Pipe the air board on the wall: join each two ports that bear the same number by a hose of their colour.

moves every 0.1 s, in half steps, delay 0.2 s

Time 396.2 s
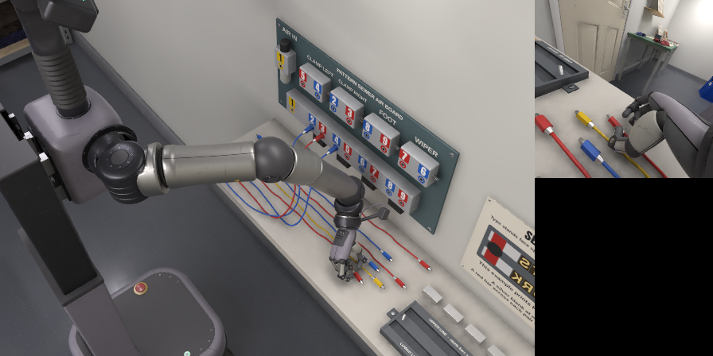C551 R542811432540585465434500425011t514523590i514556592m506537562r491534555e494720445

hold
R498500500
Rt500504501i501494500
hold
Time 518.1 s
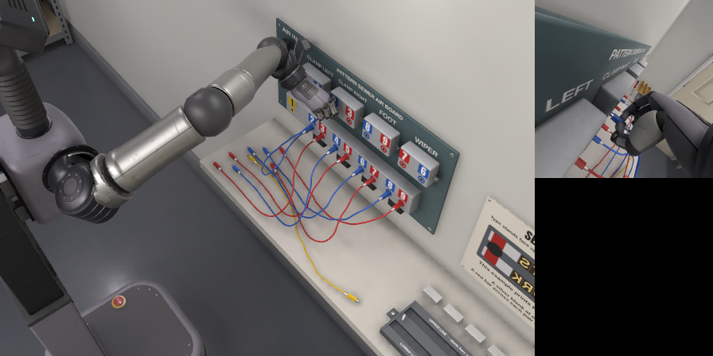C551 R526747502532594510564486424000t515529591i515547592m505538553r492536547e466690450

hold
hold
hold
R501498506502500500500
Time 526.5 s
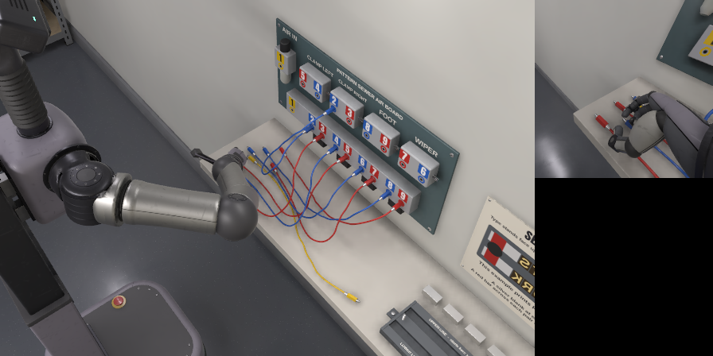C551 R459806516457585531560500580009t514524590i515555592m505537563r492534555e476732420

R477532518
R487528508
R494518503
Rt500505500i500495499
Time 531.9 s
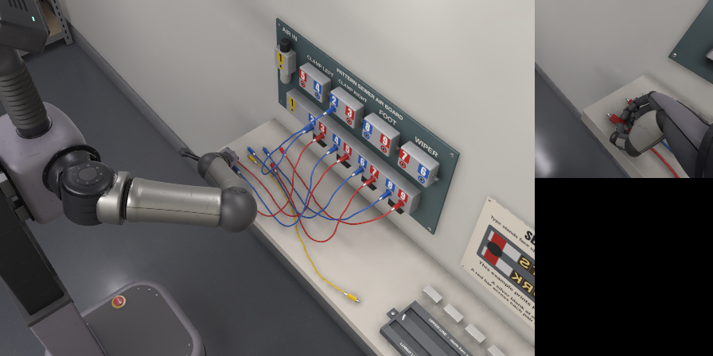C551 R455812519468591527562499579001t515528590i517547590m505536561r491534554e476736427

R498494500t502512494i499488493r500501498
R500482502t502513494i503487492m500500498
R505466505e504478499
R510456508t502515492i503485490m500501498r500501498e506470497
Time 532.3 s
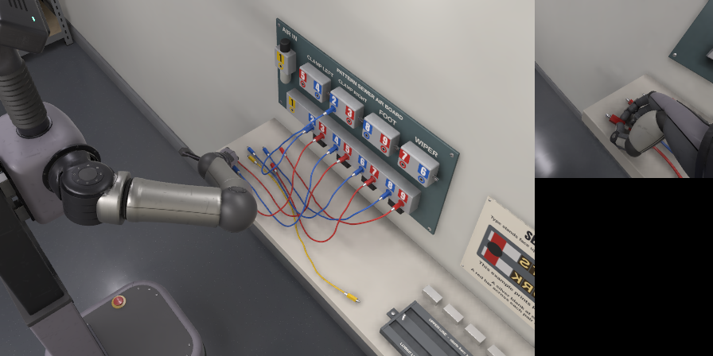C551 R455812519467591526562499579001t515529590i515548591m505537557r491534551e476736427

R507466507t501512494i502489493m500500498e504476499
Rt500511494i502489494m500500498r500501498e502488500
Rm500500498r500501498
R498498502
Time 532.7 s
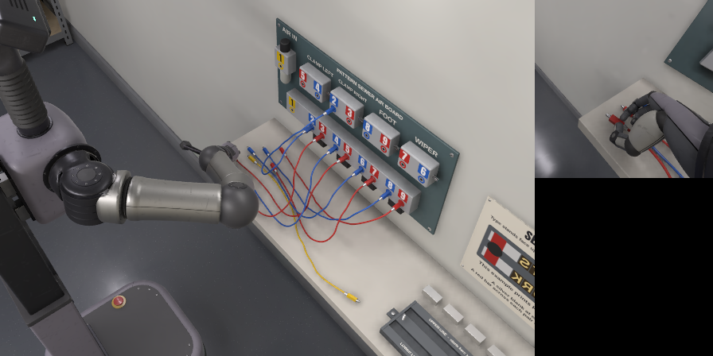C551 R456806520467591526562500579001t516528591i516547591m505537555r491535549e477732427

hold
hold
hold
R498498500
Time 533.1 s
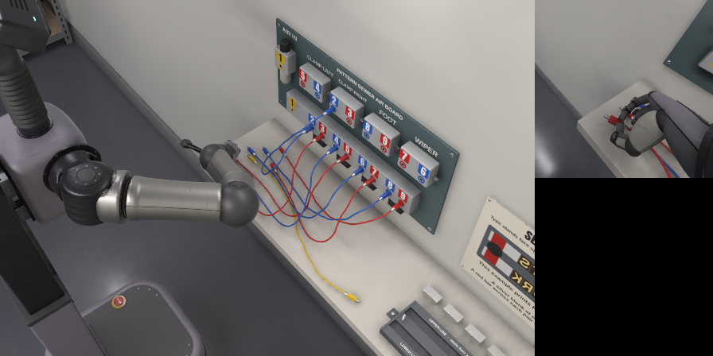C551 R457806521467591526562500579001t515528590i517547592m505537554r491536547e477732427

hold
hold
hold
hold
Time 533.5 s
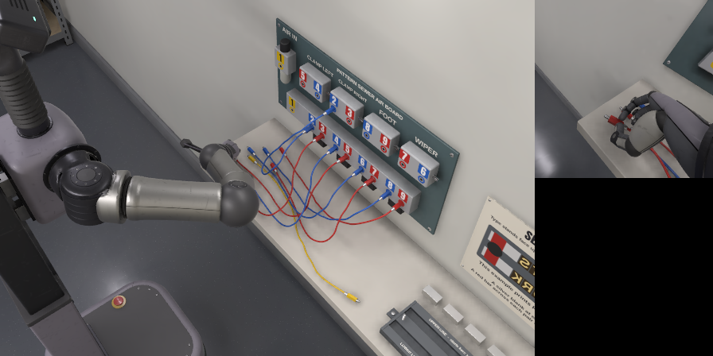C551 R457806521467591526562500579001t514528590i517547592m505537553r491536547e477732427

hold
R497488496500502500500
R498476490498506500500
R501456482498516502500t503511494m500501499
R501440473499526504500
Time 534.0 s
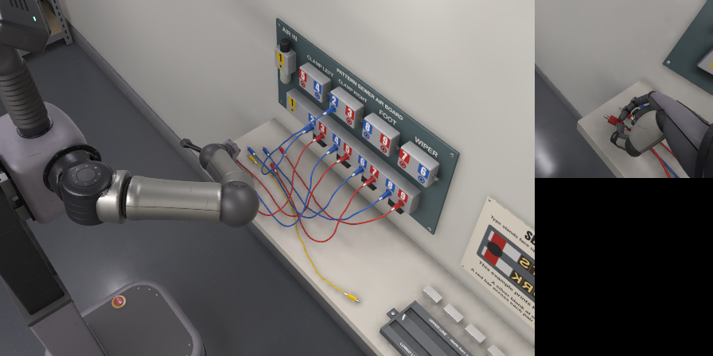C551 R457805520467591526562500578001t514529590i517547592m505537553r491536547e477731427

R504430467499536506500
R506426464497540507500
R511426461497544507500e496478456
R515428461497546507500
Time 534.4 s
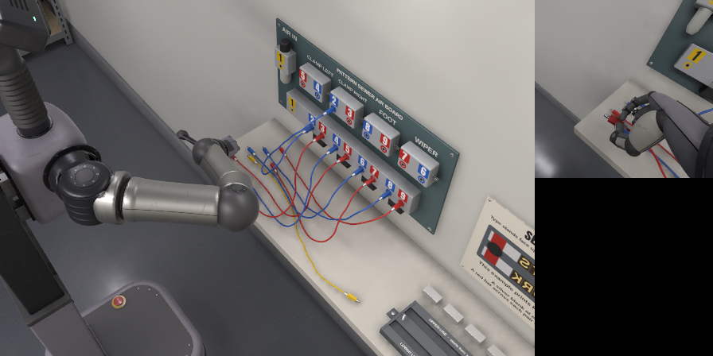C551 R458794515469590532576503565001t516528591i517546592m505538553r491536547e477726420

R519430460497546509500
R524430461497546509500t502514493i501487491
R526432461497546509500t502516491i502485489
R530432460497546507500t502518489i502484487
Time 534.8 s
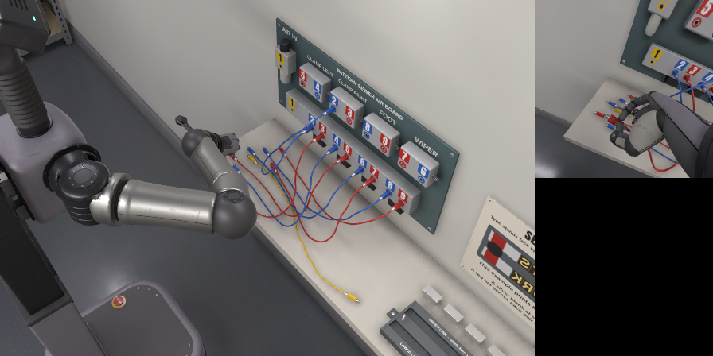C551 R461781508474589538590508543001t516528591i517546592m505538553r491536547e476722413

R532434460497546507500t502518489i503485488
R536438461497546507500t501514493i502489493m500500499r500500499
R538440463497546507500t501514492i502488493
R540444464497544507500i502489494e492484479
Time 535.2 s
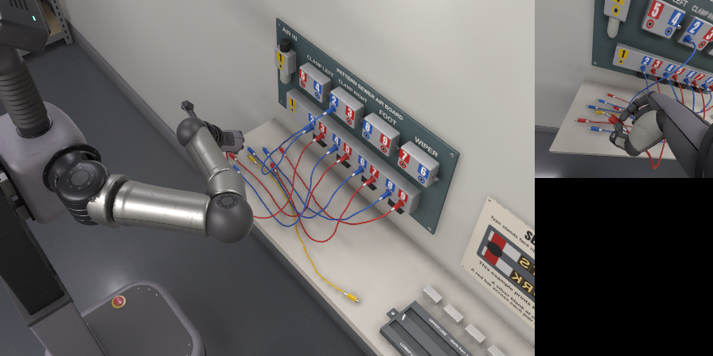C551 R466772502481588542597512520002t516528591i516546591m505538553r491536547e475718409

R542444464497544509500t501512493i501491495
R546446463497546509500m500500501
R553446464497546509500
R557448468497548507500i499490493
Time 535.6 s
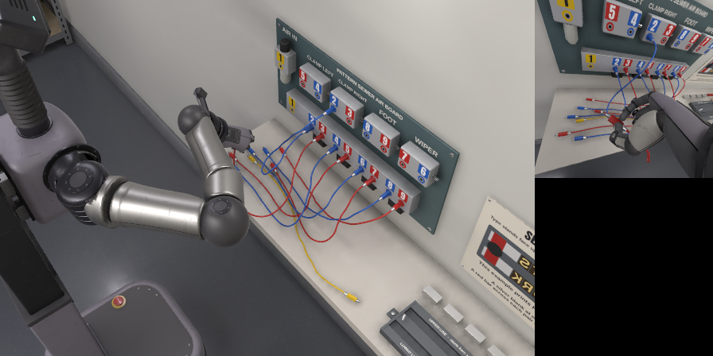C551 R474762496488588545598516494001t516528591i518546592m505538552r491536546e474715405

R562454469497548507500t500510495i499492495
R564458472497548507500t501512494i500489494r500500501
R567462474497546507500t502514492i502487492
R569464478497546509500t503517489i503484489
